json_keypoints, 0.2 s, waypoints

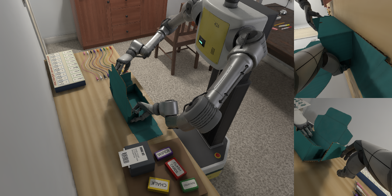R 542 -251 79, 46 35 -82, 66 49 57, 45, tips 14 20 134, 26 81 135, 6 81 136, -11 44 71. L 569 78 27, 86 10 -51, -11 99 1, 0, tips 17 -42 133, 26 -57 134, 6 -55 133, -11 -46 60. Base. Camera 779 806 911, -27 -67 -69, -94 35 3
{"right": {"points": [486.5, -292.9, 177.3, 520.3, -267.1, 60.5, 562.8, -235.6, 97.6], "thumb": [13.6, 20.2, 134.4], "index": [25.5, 81.2, 135.2], "middle": [6.5, 80.9, 135.5], "ring": [-10.7, 43.6, 71.1]}, "left": {"points": [466.6, 66.1, 87.6, 568.3, 88.2, 27.0, 570.5, 68.3, 26.8], "thumb": [17.3, -42.3, 133.1], "index": [25.8, -56.5, 134.1], "middle": [6.0, -54.9, 133.5], "ring": [-10.7, -46.4, 59.9]}, "base": [0.0, 0.0, 0.000]}

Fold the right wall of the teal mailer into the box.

{"right": {"points": [480.0, -285.5, 163.3, 516.6, -263.4, 46.6, 561.4, -235.3, 83.9], "thumb": [13.4, 20.4, 134.3], "middle": [6.5, 81.0, 135.5], "ring": [-10.7, 43.9, 71.0]}, "left": {"points": [462.7, 68.8, 72.9, 567.8, 90.0, 18.1, 569.9, 70.2, 18.0], "thumb": [20.2, -67.9, 122.0], "index": [22.1, -44.8, 129.4], "middle": [5.8, -44.9, 127.7], "ring": [-10.6, -45.6, 60.6]}, "base": [-0.1, -0.1, 0.000]}
